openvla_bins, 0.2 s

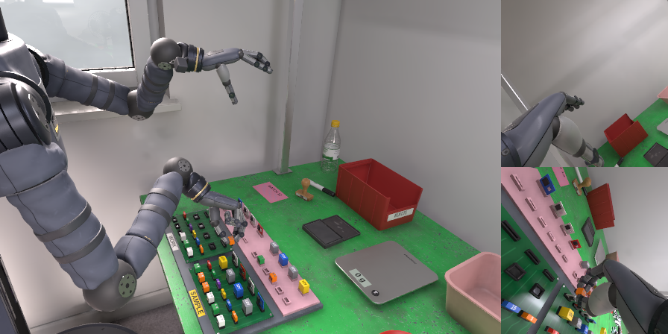R -51 186 919, 20 98 -4, 91 -17 38, 8, tips 15 35 124, 24 58 125, 6 58 125, -10 42 57, -22 41 51. L 1 -212 907, 63 62 47, -75 64 16, 96, tips 15 12 123, 21 -106 124, 4 -106 125, -13 -107 122, -28 -104 102. Base. Camera 1421, 3 -89 -46

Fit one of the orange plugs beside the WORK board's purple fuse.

96 118 145 128 128 128 0 128 128 128 128 128 128 128 128 128 128 128 128 128 128 128 128 128 128 128 128 128 255 128 128 128 128 128 128 128 128 128 128 128 128 128 128 128 128 128 128
